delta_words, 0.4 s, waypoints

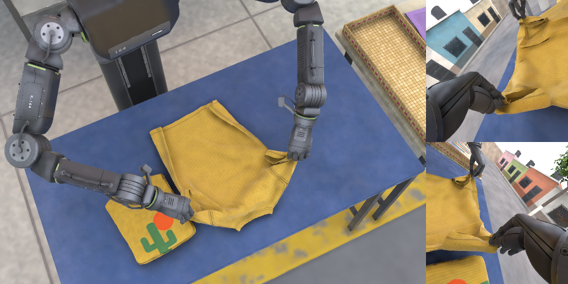R -132 1335 438, 16 99 -2, 97 -17 -17, 0, tips 12 44 103, 19 40 105, 1 45 107, -11 39 102, -23 40 92. L 183 1361 615, -4 99 -13, 26 14 96, 0, tips 13 -35 104, 18 -43 106, 3 -38 106, -10 -38 102, -23 -40 91. Base. Camera 2268, -4 90 44, 100 4 0

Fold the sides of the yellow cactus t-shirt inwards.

R right 19 up 4 away 6t507537472i495476485m504483490r500500500l500501500 L left 16 up 15 near 12t507460471i496527485m503513491r500500500 B500500500
